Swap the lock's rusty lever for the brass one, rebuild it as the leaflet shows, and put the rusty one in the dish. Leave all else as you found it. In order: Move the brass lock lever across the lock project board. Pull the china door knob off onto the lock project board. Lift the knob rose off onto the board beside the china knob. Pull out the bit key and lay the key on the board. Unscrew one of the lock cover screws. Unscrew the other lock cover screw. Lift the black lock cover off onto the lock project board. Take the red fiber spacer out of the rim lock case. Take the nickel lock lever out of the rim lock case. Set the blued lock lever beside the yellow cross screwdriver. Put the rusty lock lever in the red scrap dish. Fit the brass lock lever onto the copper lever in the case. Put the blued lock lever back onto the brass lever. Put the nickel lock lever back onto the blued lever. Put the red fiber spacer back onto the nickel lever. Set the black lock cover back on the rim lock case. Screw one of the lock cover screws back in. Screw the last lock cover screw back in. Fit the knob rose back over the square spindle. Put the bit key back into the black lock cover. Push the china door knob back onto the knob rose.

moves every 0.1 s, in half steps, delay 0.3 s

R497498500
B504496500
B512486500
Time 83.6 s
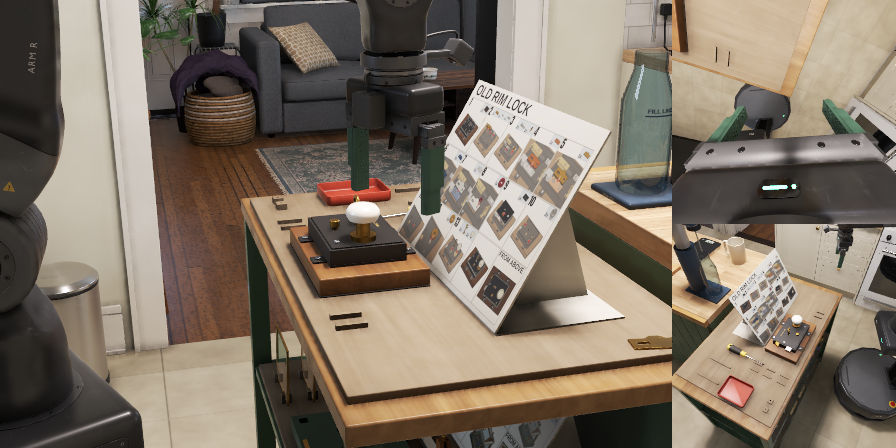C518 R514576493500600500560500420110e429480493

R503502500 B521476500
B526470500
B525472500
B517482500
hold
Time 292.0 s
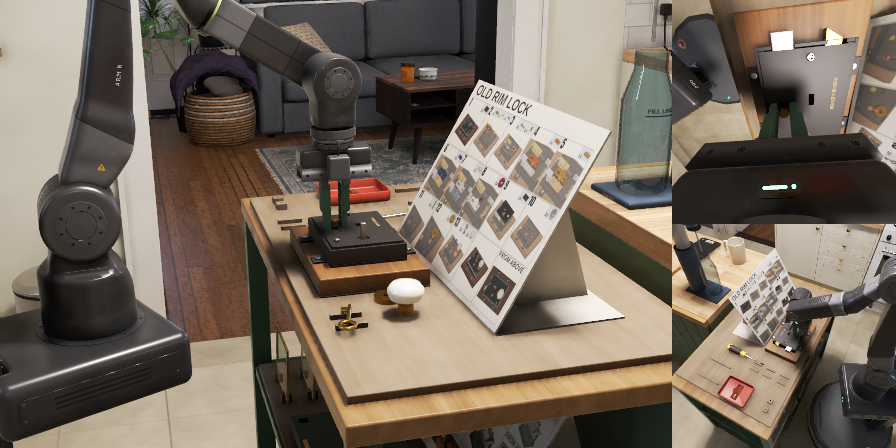C518 R497618597500600500598500522015e426500590

hold
R498500501500500500511
hold
hold
hold
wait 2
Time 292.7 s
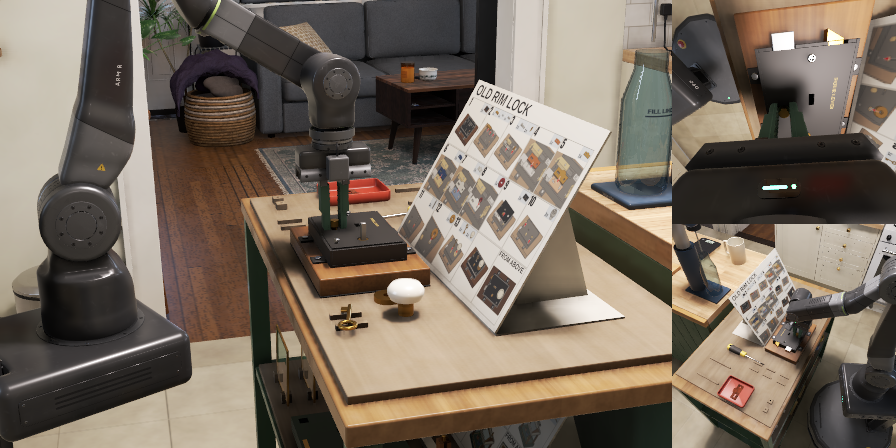C518 R497618597500600500598500522015e426500590

R499500498
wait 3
R498480501500478500500
R500462503500454500500
R504460520500442500500
R510468539500436500490
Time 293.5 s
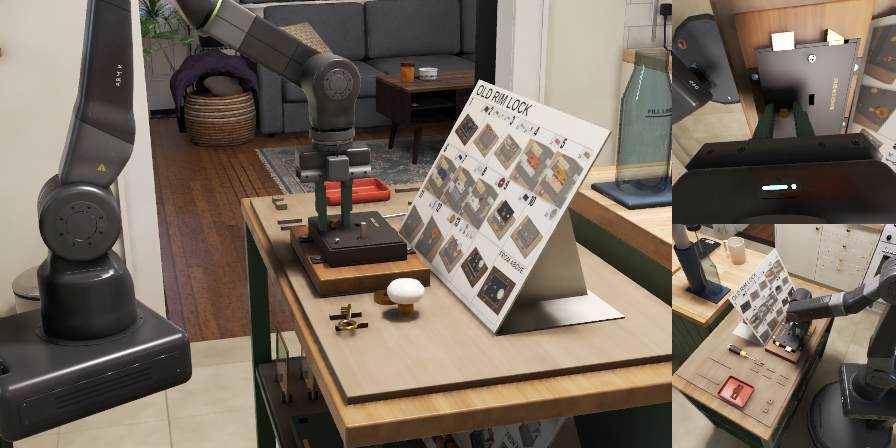C518 R497618597500600500597500524026e425500590

R515482551500422500500
R517494557500412500500
R517508557500414500500
R513520549500420500500
R508528530501430502500
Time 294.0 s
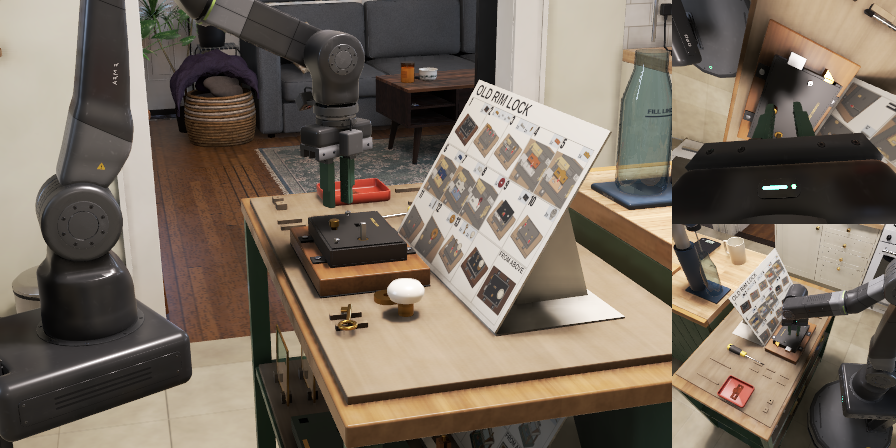C518 R499610606500600499563501577016e424500592

R502532511501440502500
R498526501502460499500
R499516498502478499484
R499506498
hold
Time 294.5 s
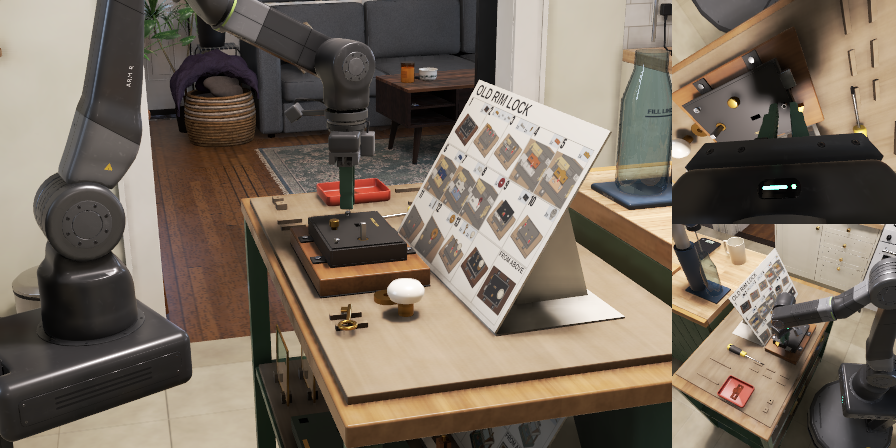C518 R502617615499600499502501600016e431503597

hold
hold
hold
hold
hold
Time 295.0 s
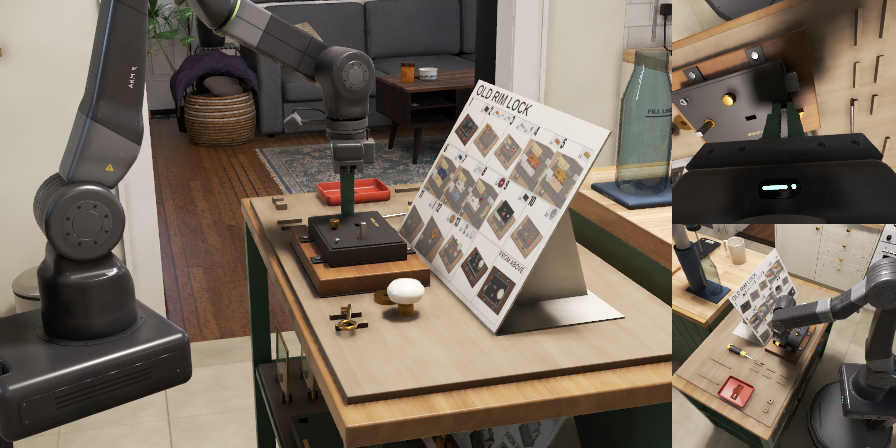C518 R502618615500600500496500600008e431503597

hold
R499498498500508500500
R499498498500546500500
R499498498500588500500
R499498498499606498500
R499498498499608498500
R499498498500610500500
R499498498500610500500
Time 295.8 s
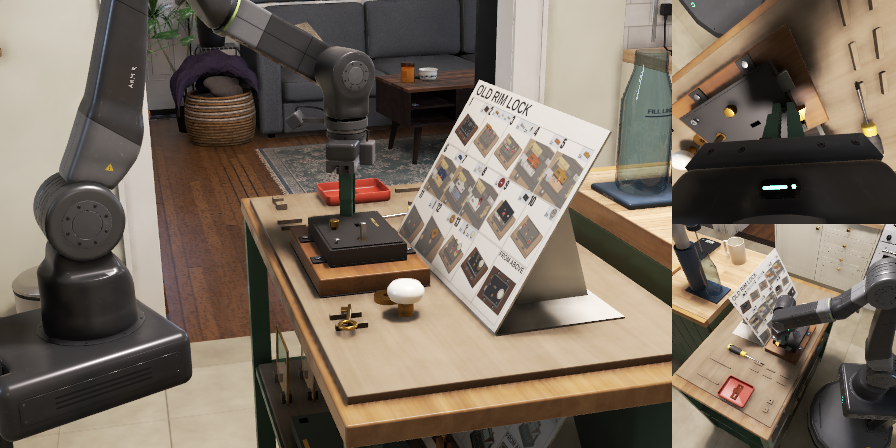C518 R502618615500600500540500592008e431503597

R499498498499610498500
R499498498499610498500
R499498498500610500500
R499498498500610500500
R499498498500610500500
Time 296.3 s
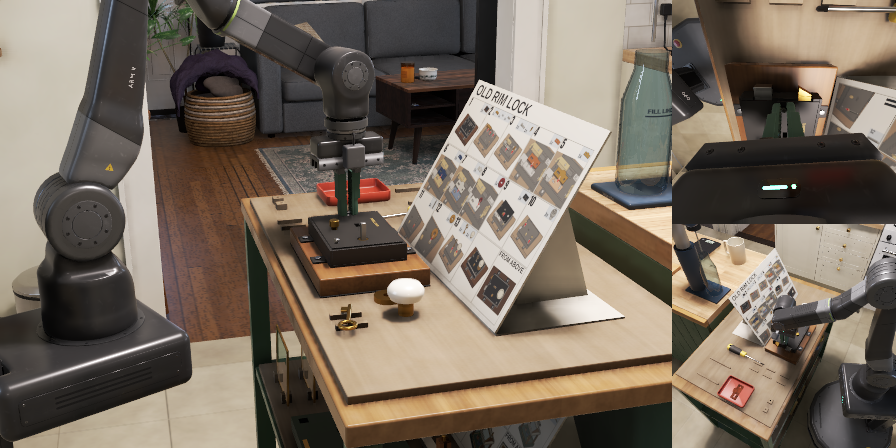C518 R502618615500600500599500512008e431503597

R499498498500610500500
R497498500500612500500
R497498500500610500500
R497498500500610500500
R497498500500610500500
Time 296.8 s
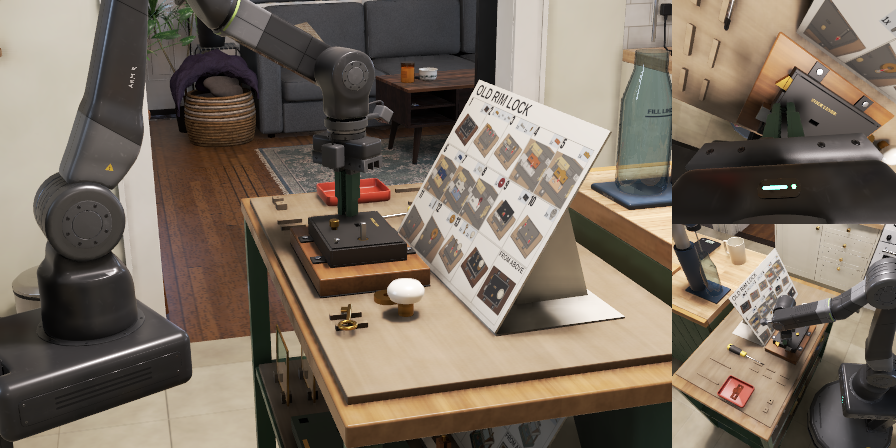C518 R502618615500600500560500420008e431503597

R497498500500610500500
R497498500500610500500
R497498500500610500500
R497498500500610500500
R497498500500610500500
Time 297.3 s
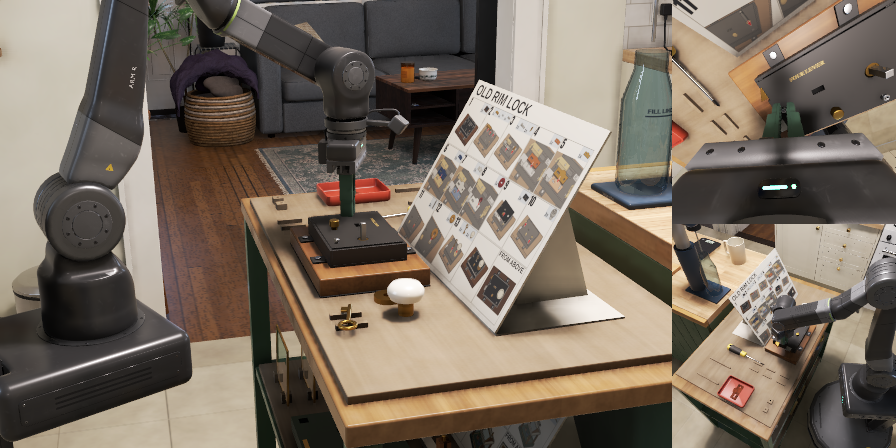C518 R502618615500600500461500408008e431503597

R497498500499610498500
R497498500499612498500
R497498500500612500500
R497498500502610499500
R497498500500602497510
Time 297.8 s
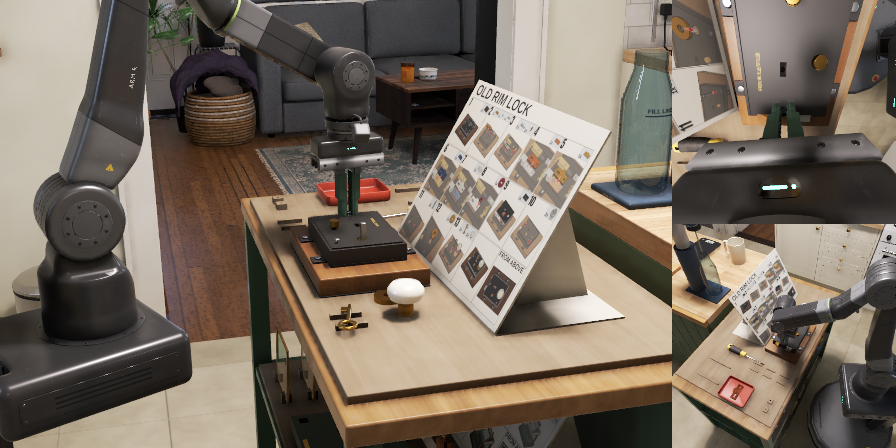C518 R502618615500600499401500487008e431503598

R497498500500564500507
R499498498500522500500
hold
hold
R498498501
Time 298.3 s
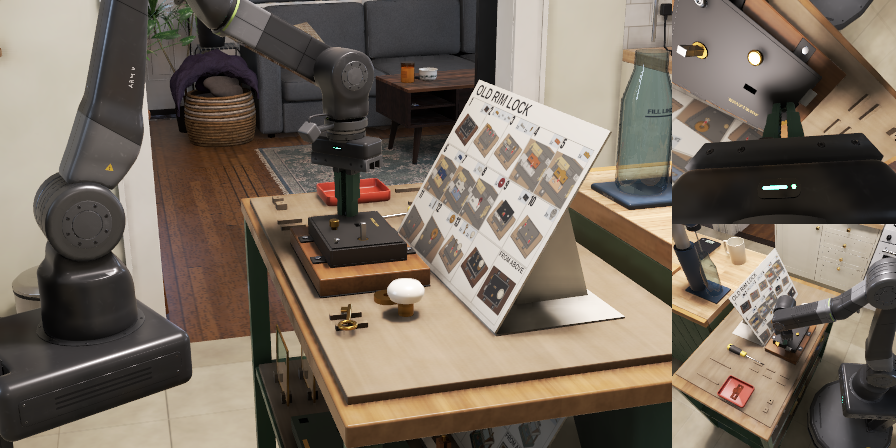C518 R502618615500600500422500563010e431503597

hold
hold
hold
hold
hold
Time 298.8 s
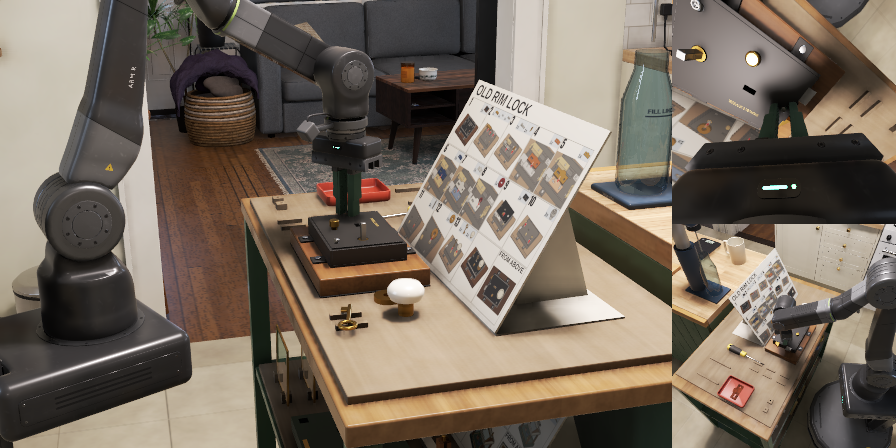C518 R502618615500600500422500563015e431503597

R499500498500454500500
R499500498500408500500
R499498498500392500500
R497498500500390500500
R497500500500390500500
R498500501500390500500
R500498500498390501500
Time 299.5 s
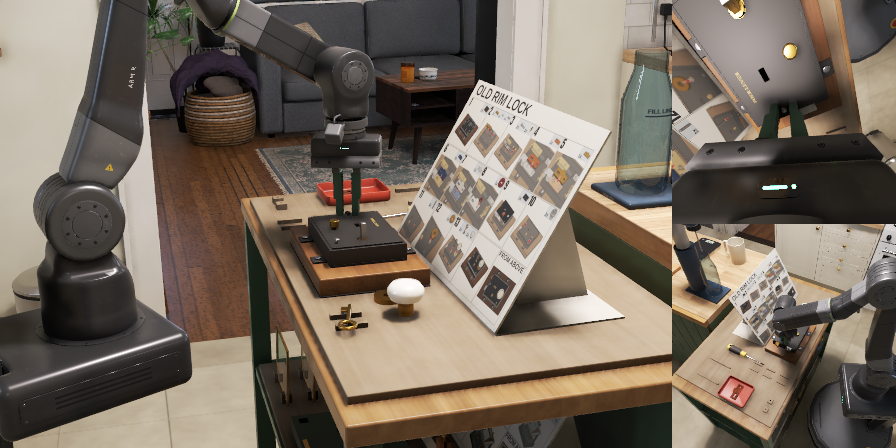C518 R502618614500600500400500492015e431503597

R499498498498390501500
R499500498500390500500
R499500498501390502500
R497498500501390502500
R498498501500390500500
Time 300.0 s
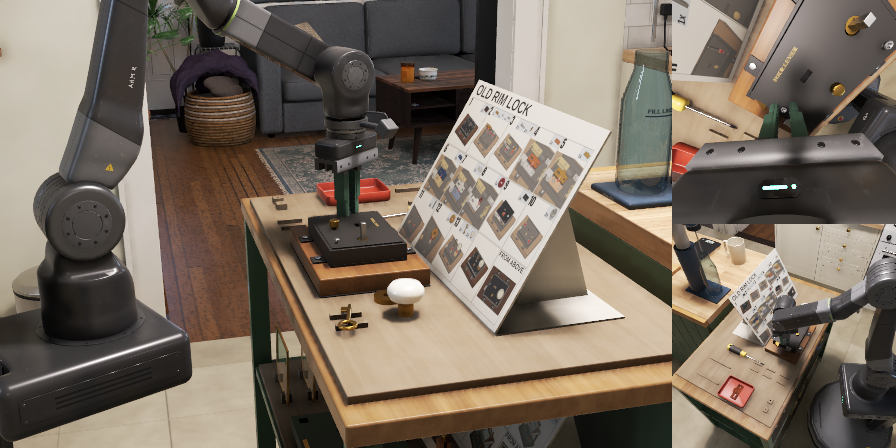C518 R502618615500600499457500410015e431503597

R498498501500390500500
R500500500500390500500
R499500498500390500500
R499498498500390500500
R497498500500390500500
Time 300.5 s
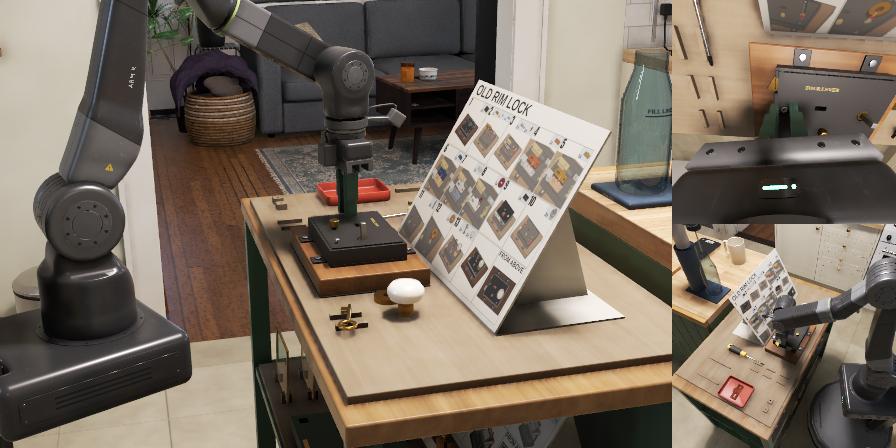C518 R502618615500600500556500417015e431503597

R499498498500390500500
R500500500500390500500
R500500500500390500500
R497498500500390500500
R497498500500390500500
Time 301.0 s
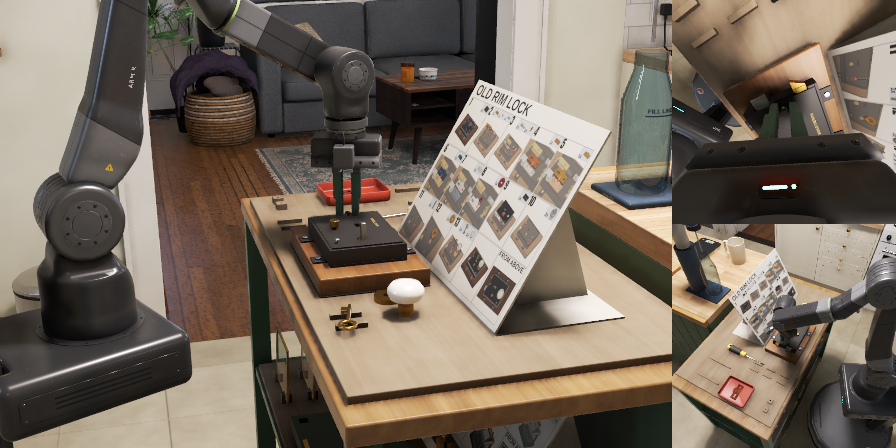C518 R502618614500600500600500507015e431503597

R497500500500390500500
R500500500500390500500
R500498500500390500500
R499498498500398500500
R497498500500436500500
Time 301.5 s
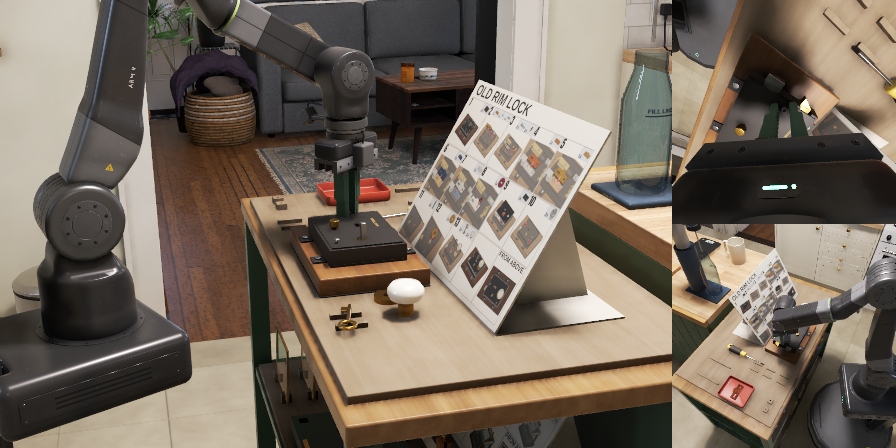C518 R502618615500600499544501590015e431503597

hold
hold
R499500498500500500485
hold
hold
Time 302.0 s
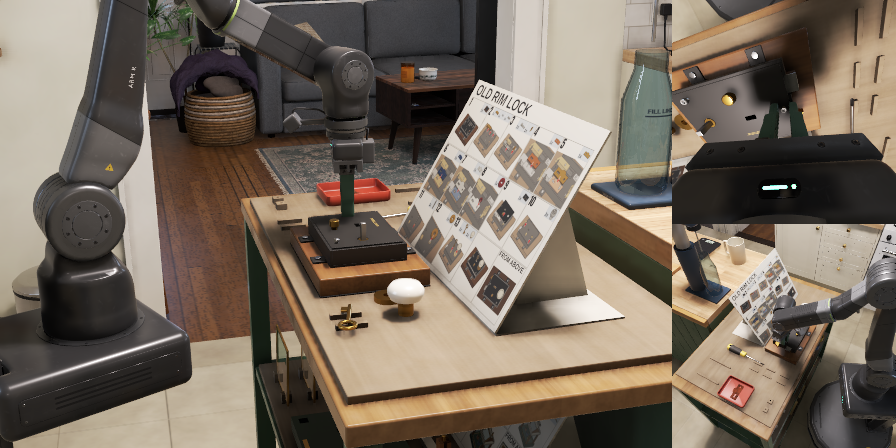C518 R502618615500600499496501600015e431503597

hold
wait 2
R499498498500546500500
R499498498500594500500
R499498498500610500500
R499498498500610500500
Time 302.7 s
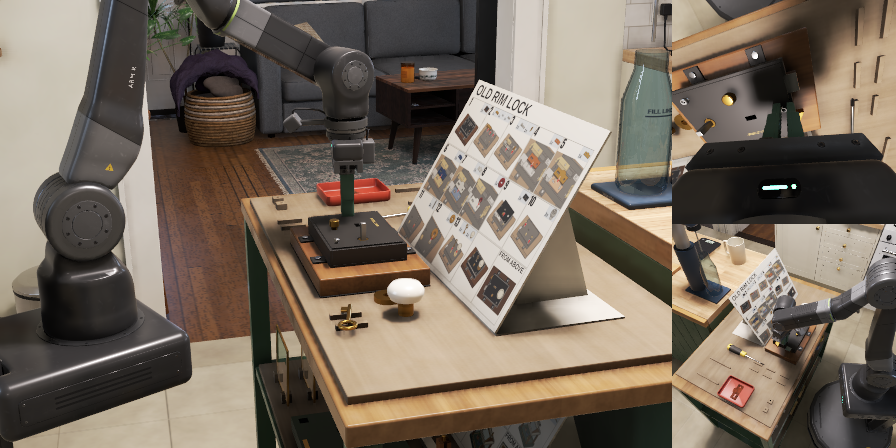C518 R502618615500600499500501600008e431503597

R499498498499610498500
R499498498499610498500
R499498498500610500500
R499498498500610500500
R499498498499610498500
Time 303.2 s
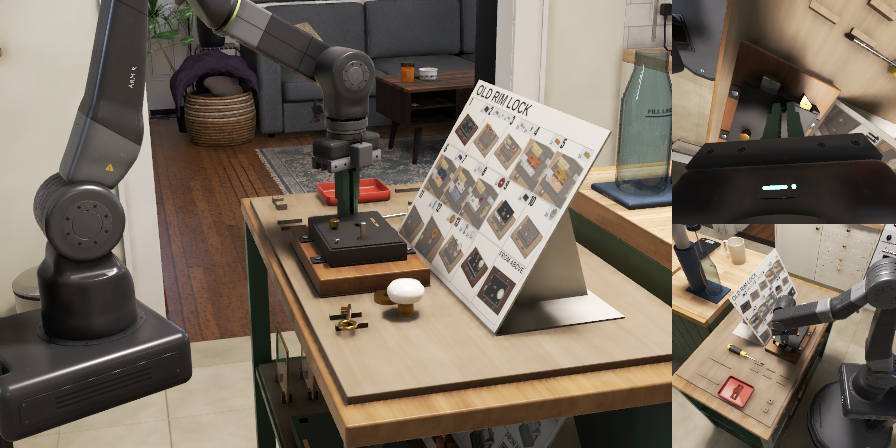C518 R502618615500600500586500551008e431503597

R499498498499610498500
R499498498500610500500
R499498498500610500500
R499498498500610500500
R499498498500610500500
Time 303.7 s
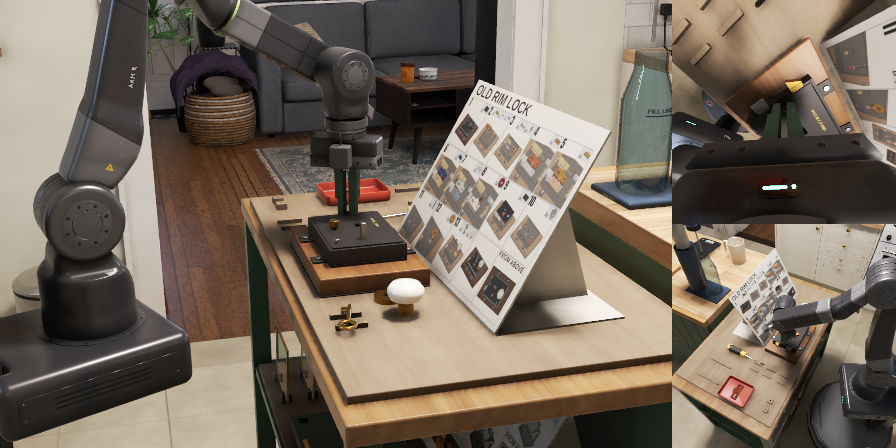C518 R502618615500600499587500451008e431503597

R497498500500610500500
R497498500499610498500
R497498500499610498500
R497498500500610500500
R497498500502610499500
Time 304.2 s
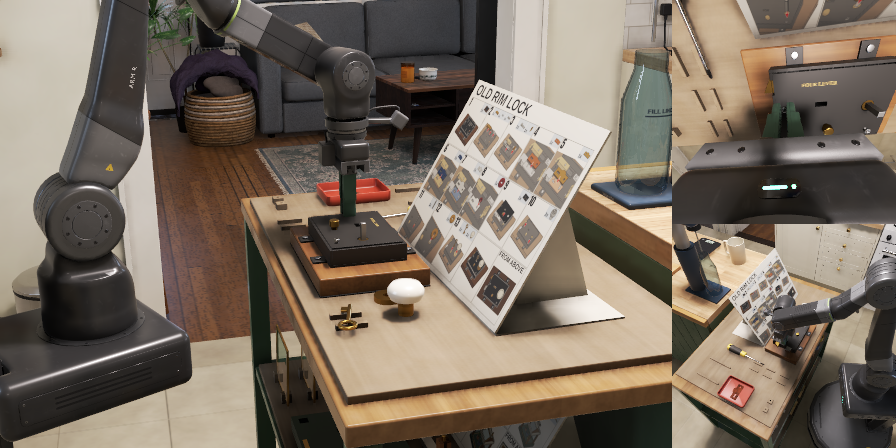C518 R502618615500600500502500400008e431503598

R497498500500610500500
R497498500500610500500
R497498500500610500500
R497498500502610499500
R497498500499610498500
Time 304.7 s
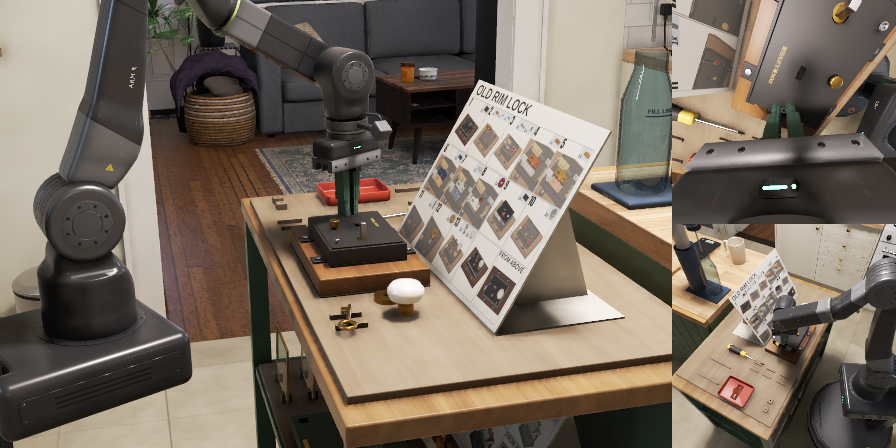C518 R502618615500600499415499448008e431503597

R497498500500610500500
R497498500500604500510
R498498501500564500507
R500498500500522500500
R499498498
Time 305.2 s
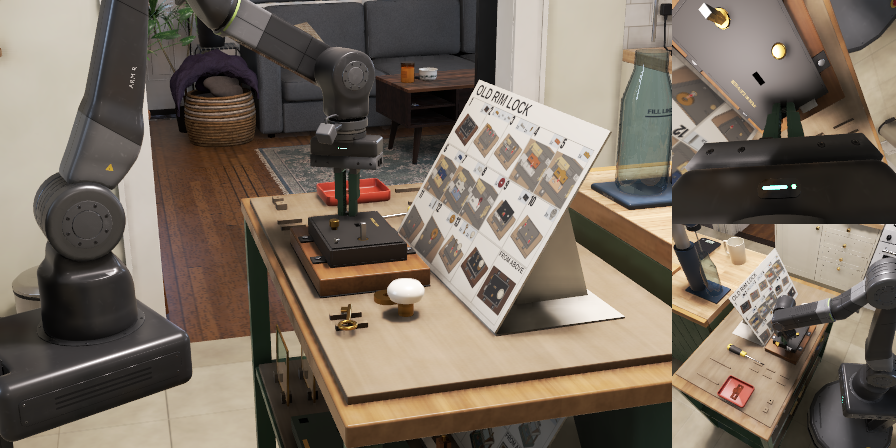C518 R502618615500600500412500547008e431503597

hold
hold
hold
hold
hold
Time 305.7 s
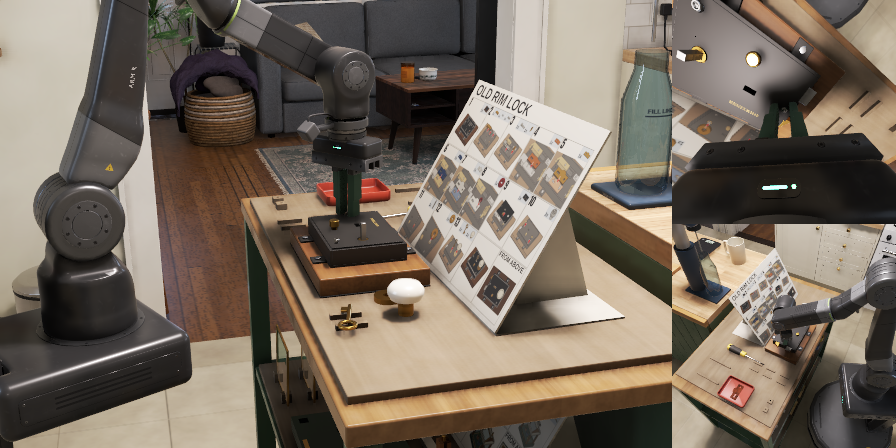C518 R502618614499600500422500563015e431503597

R498498501500454500500
R498498501500408500500
R499498498500392500500
R499500498500390500500
R499500498500390500500
R497498500500390500500
R497498500501390502500
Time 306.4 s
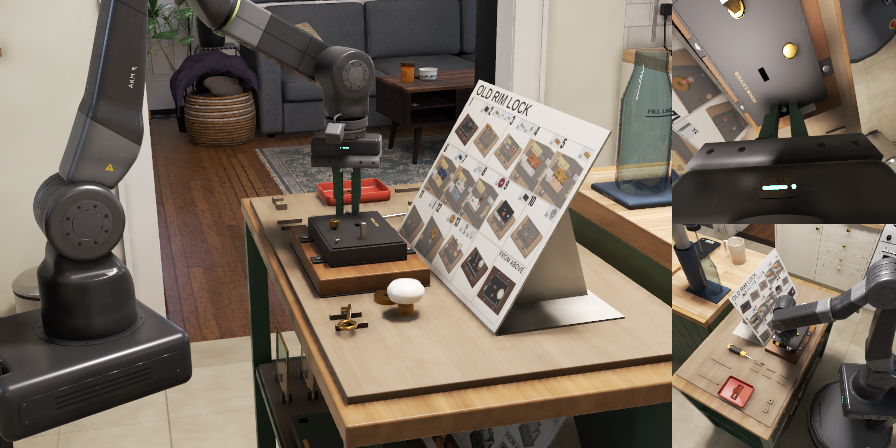C518 R502618615500600499400500492015e431503597

R500500500501390502500
R500500500500390500500
R499498498500390500500
R497498500500390500500
R499498498500390500500
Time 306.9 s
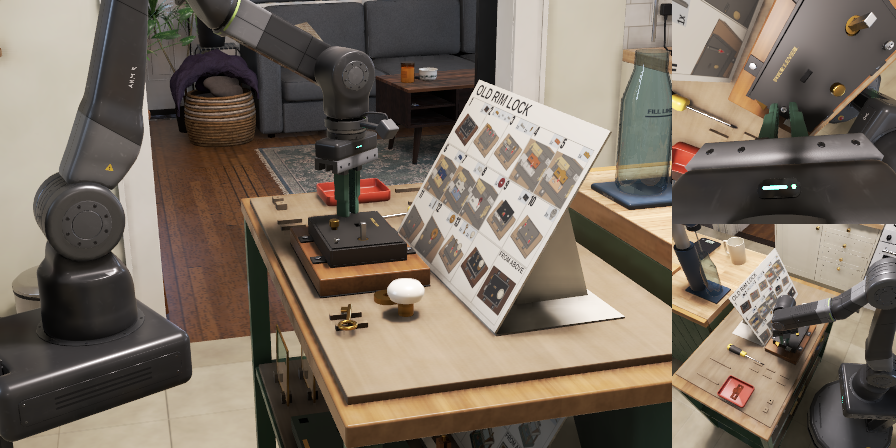C518 R502618615500600500457500410015e431503597

R497500500500390500500
R500500500500390500500
R500498500500390500500
R499498498500390500500
R497498500500390500500
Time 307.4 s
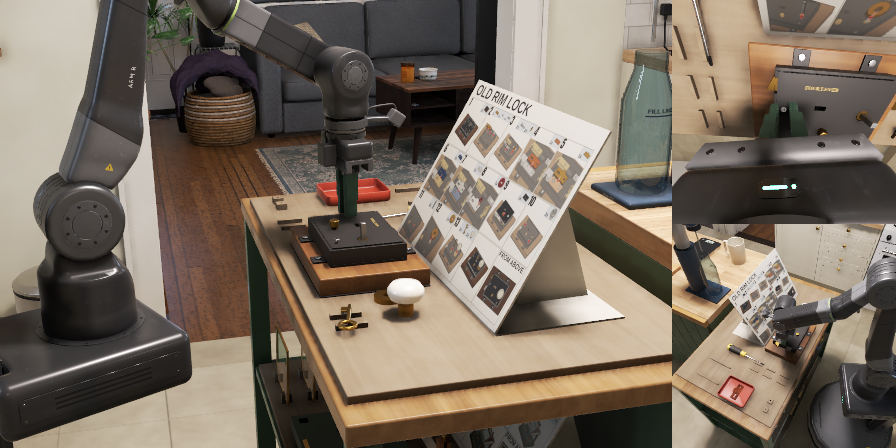C518 R502618615500600500556500417015e431503597

R497500500500390500500
R498500501500390500500
R499500498500390500500
R499498498500390500500
R499498498500390500500
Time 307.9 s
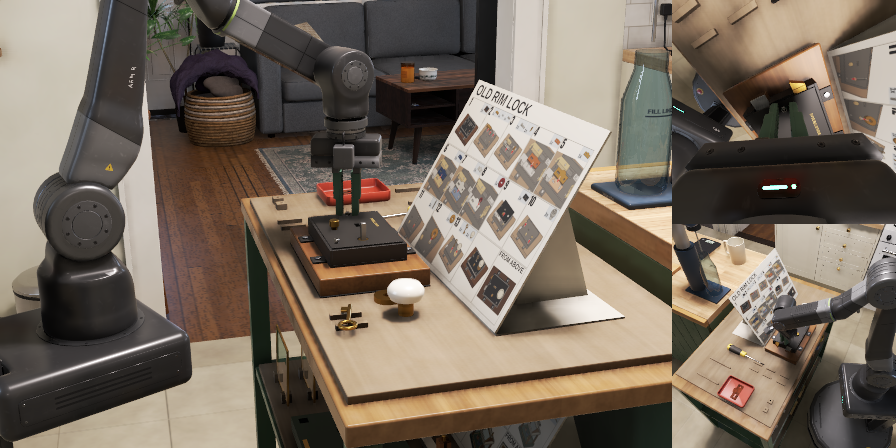C518 R502618615500600500600500507015e431503597

R498498501500390500500
R498500501500390500500
R500500500500390500500
R499498498500398500500
R499498498500436500500
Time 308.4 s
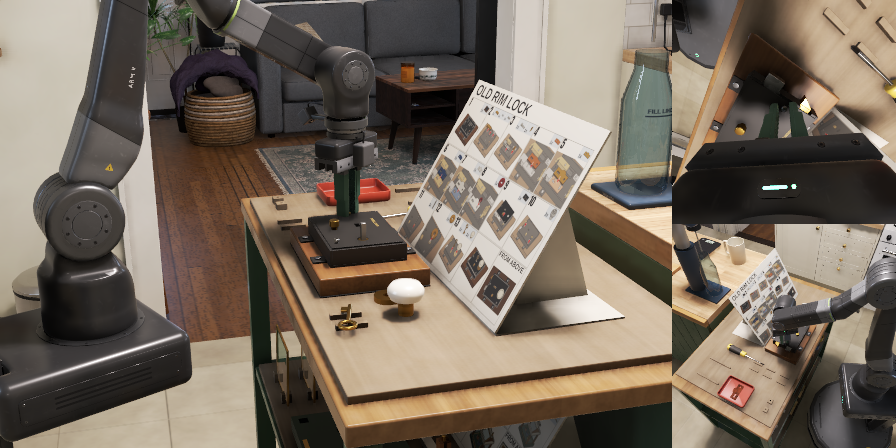C518 R502618615500600500553500585015e431503597

hold
hold
R497498500500500500485
hold
hold
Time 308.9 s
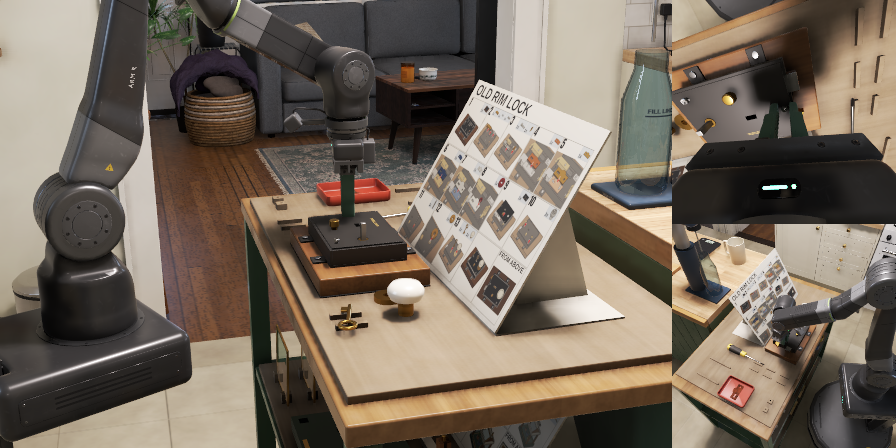C518 R502618615500600499496501600015e431503597

R500500500
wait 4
R500500500502546499500
R500500500500594497500
R500500500499610498500
R499500498500610500500
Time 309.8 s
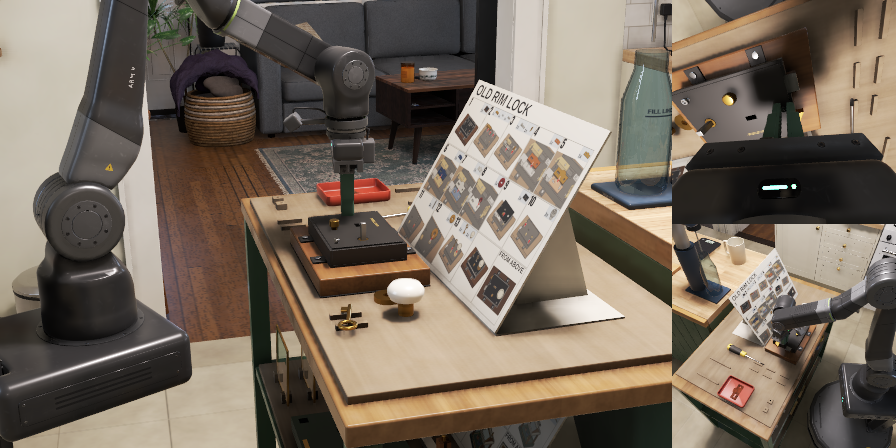C518 R502618615499600500500500600007e431503597

R499500498500610500500
R499500498500610500500
R499500498500610500500
R499500498500610500500
R499500498500610500500
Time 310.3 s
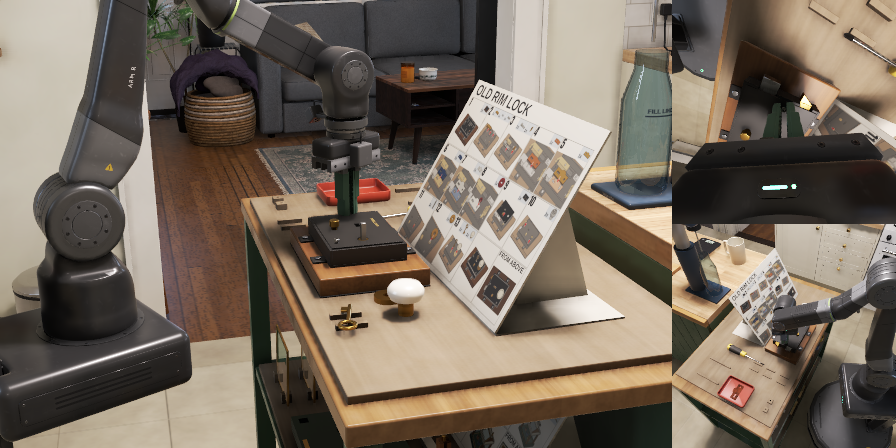C518 R502618615500600500586500551007e431503597

R499500498500610500500
R499500498498610501500
R499500498498610501500
R499500498500610500500
R499500498499610498500
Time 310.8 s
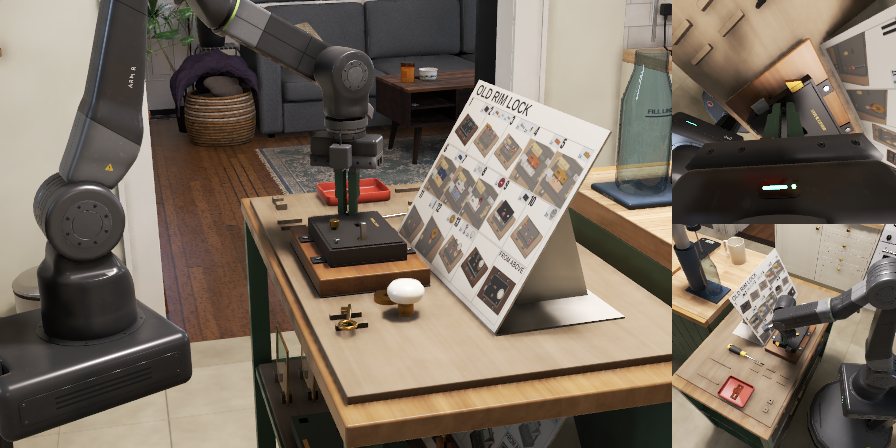C518 R502618615500600500587500451007e431503597

R497500500499610498500
R497500500500610500500
R497500500500610500500
R497500500500610500500
R497500500502610499500
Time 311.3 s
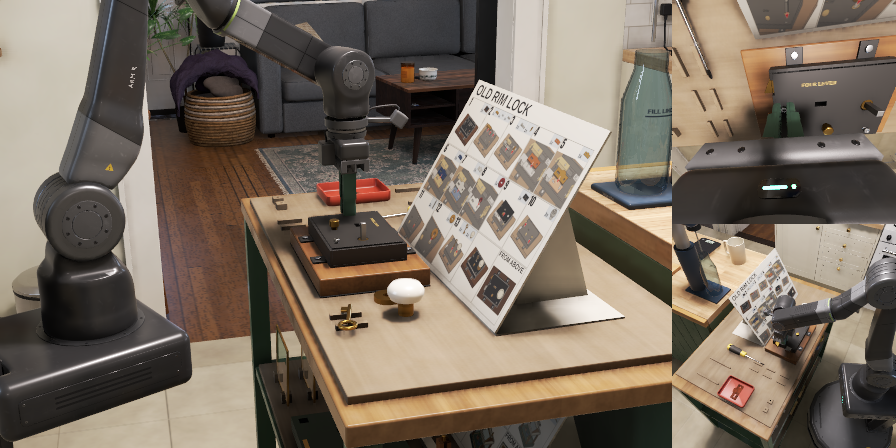C518 R502618615500600499502499400007e431503597

R497500500502610499500
R497500500500610500500
R497500500500610500500
R497500500500610500500
R497500500500610500500
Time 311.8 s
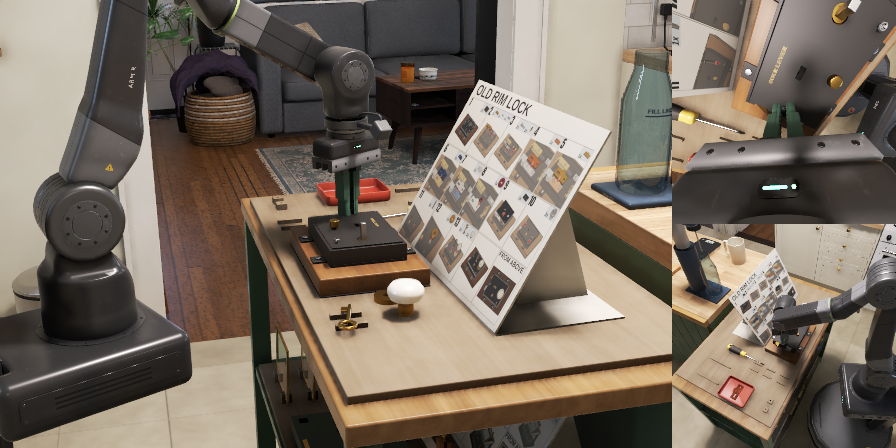C518 R502618614500600500415500448007e431503597

R498500501500612500500
R498500501500604500510
R498500501500564500507
hold
hold
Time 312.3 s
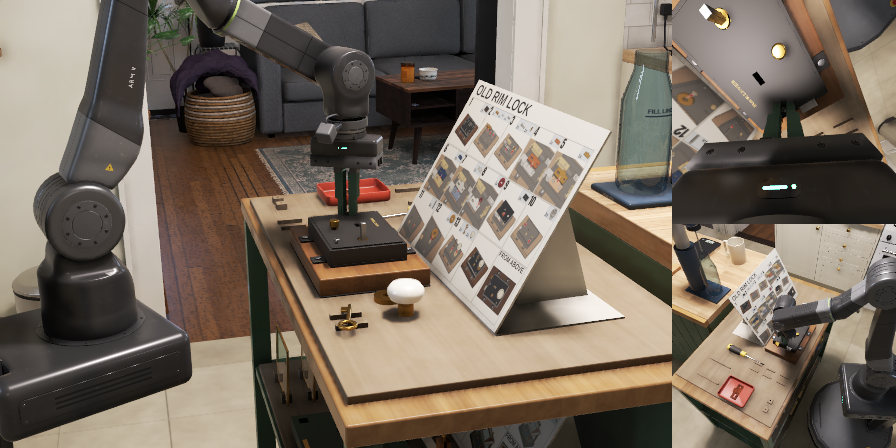C518 R502618614500600500408500539007e431503597

R499500498499500498500
R499498498
hold
hold
R499498498500454500500
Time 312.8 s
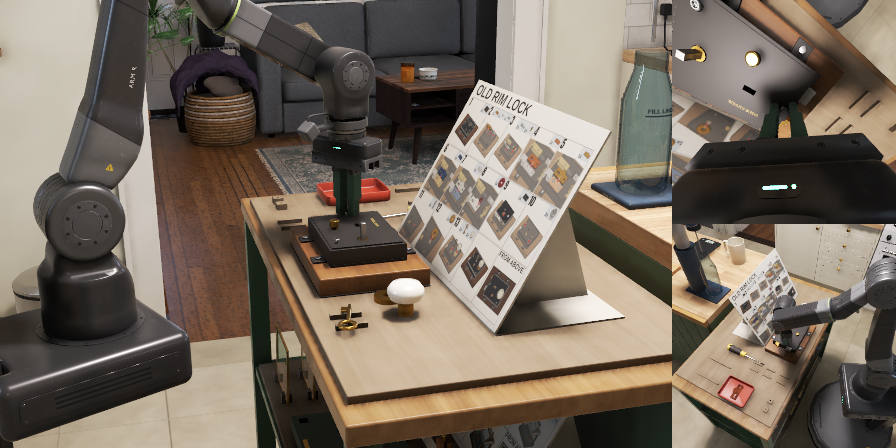C518 R502618615500600499422500563014e431503597

R499498498501406502500
R500500500501390502500
R500500500500390500500
R498498501500390500500
R497498500500390500500
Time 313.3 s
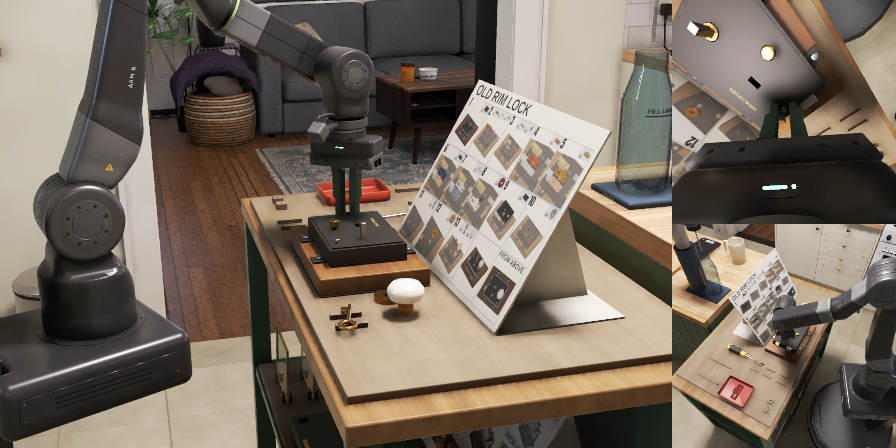C518 R502618614500600500403500523014e431503597

R499500498500390500500
R499500498500390500500
R497498500501390502500
R497498500501390502500
R500500500500390500500
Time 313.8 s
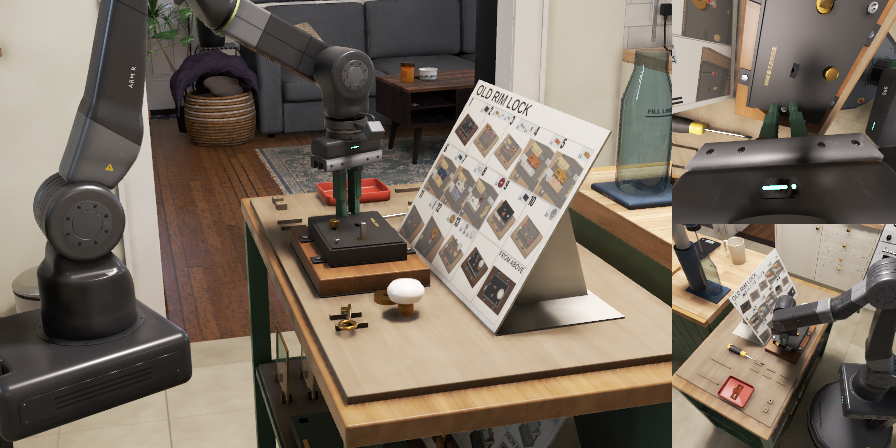C518 R502618615500600499431500427014e431503597

R500500500500390500500
R497498500500390500500
R497498500500390500500
R499500498500390500500
R500500500500390500500
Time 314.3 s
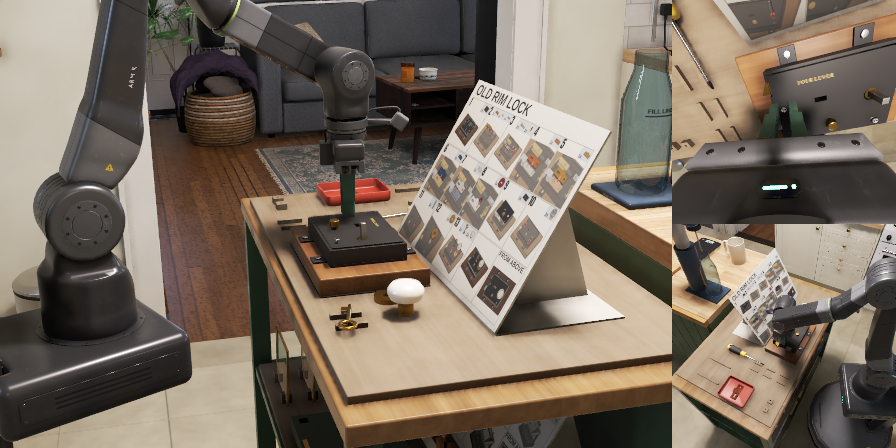C518 R502618615500600500528500404014e431503597

R500498500500392500500
R497498500500390500500
R497500500500390500500
R499500498500390500500
R500498500500390500500
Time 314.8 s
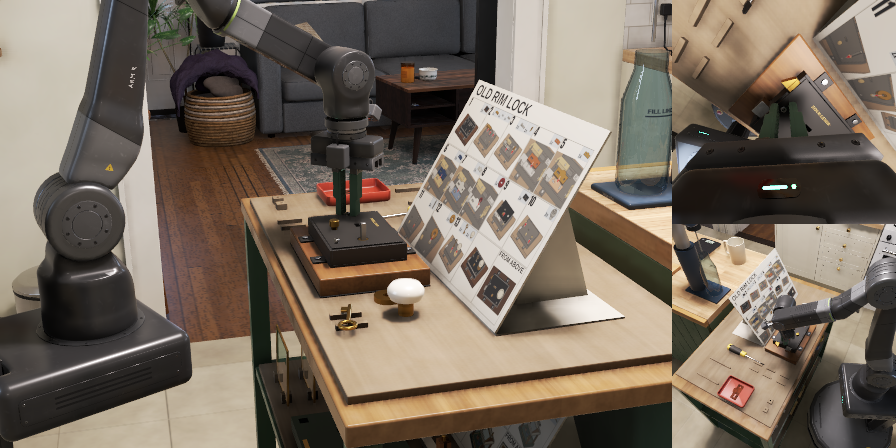C518 R502618615500600500597500476014e431503597

R500498500500390500500
R497500500500390500500
R497500500500390500500
R499498498500390500500
R499498498500398500500
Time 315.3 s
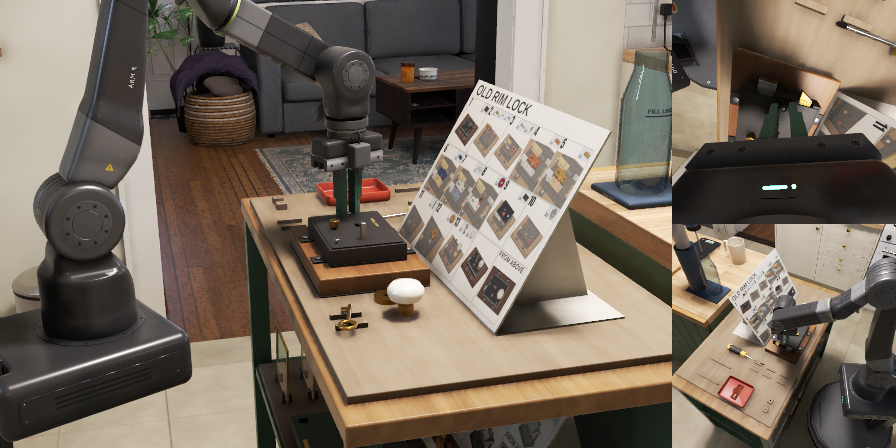C518 R502618615500600499569501572014e431503597

R499498498500436500500
hold
hold
R498500501500500500486
hold
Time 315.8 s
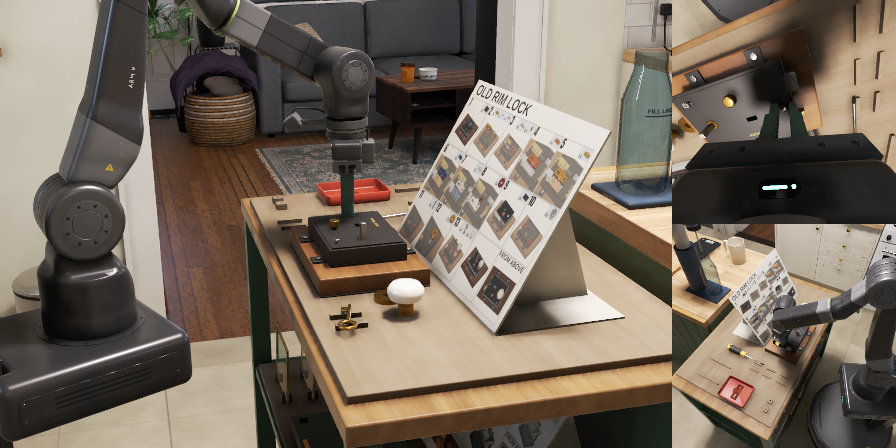C518 R502618614500600499496501600014e431503597

hold
R499498498
hold
hold
hold
